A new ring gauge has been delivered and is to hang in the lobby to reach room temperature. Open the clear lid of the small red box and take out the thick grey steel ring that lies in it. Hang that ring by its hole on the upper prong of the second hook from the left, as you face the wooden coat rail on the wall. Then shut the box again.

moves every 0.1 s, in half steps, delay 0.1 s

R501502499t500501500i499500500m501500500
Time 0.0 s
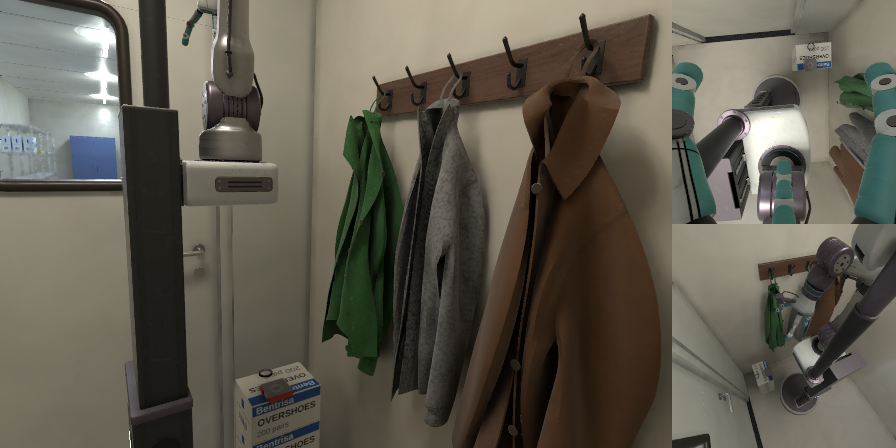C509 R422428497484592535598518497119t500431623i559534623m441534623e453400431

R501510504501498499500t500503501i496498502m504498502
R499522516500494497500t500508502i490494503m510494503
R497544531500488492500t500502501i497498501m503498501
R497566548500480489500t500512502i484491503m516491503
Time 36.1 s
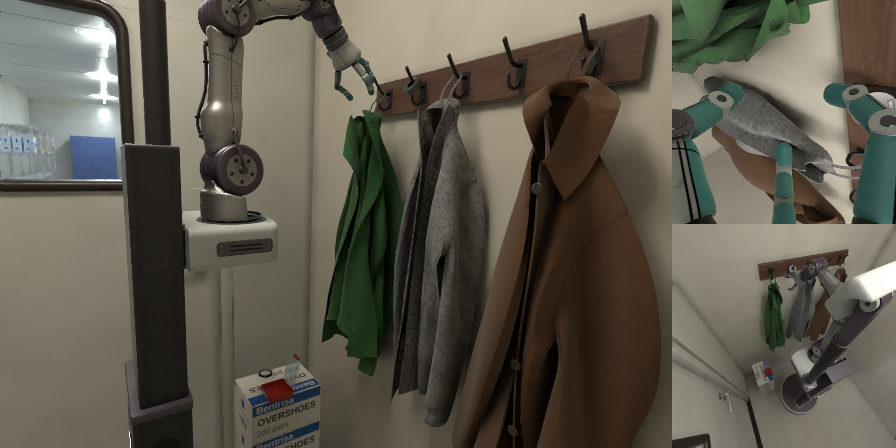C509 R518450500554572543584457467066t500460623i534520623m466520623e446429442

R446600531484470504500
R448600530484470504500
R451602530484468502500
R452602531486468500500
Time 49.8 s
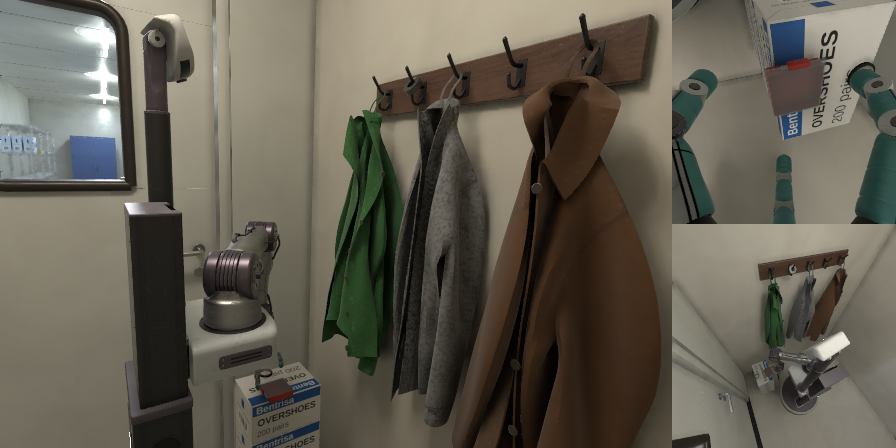C509 R449662521501596529507471596104t500441624i551529624m449530624e448553517

hold
hold
hold
hold
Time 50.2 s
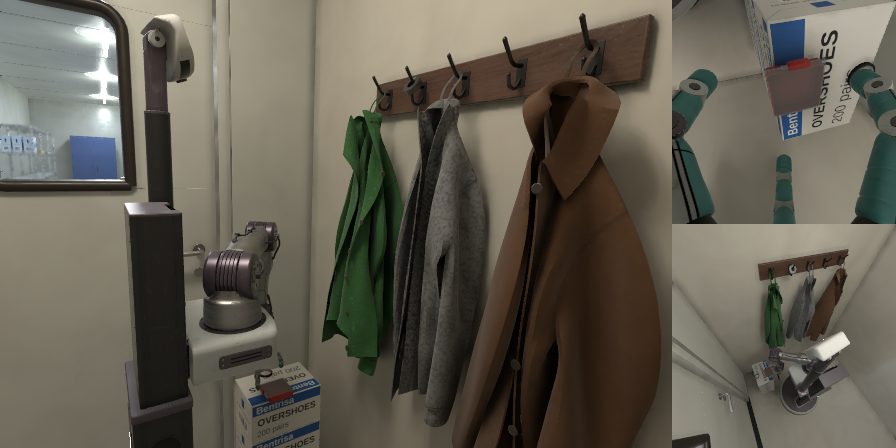C509 R449662521501596529507471596104t500441624i551529624m449530624e448553517

hold
hold
hold
hold
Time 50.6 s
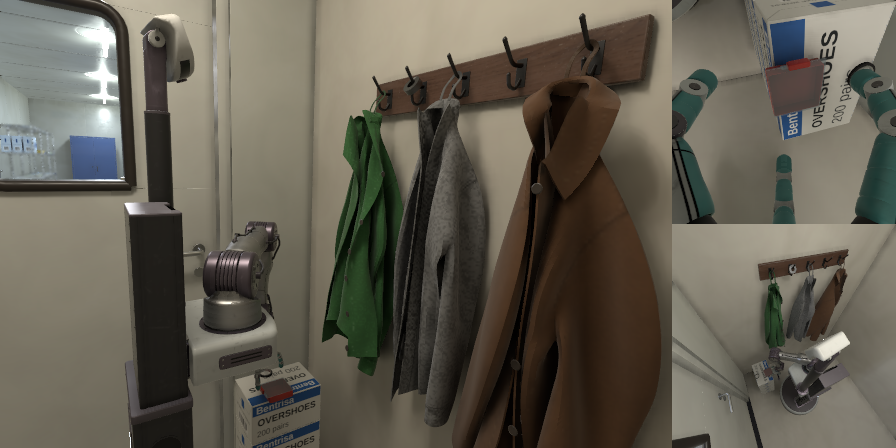C509 R449662521501596529507471596104t500441624i551529624m449530624e448553517

done
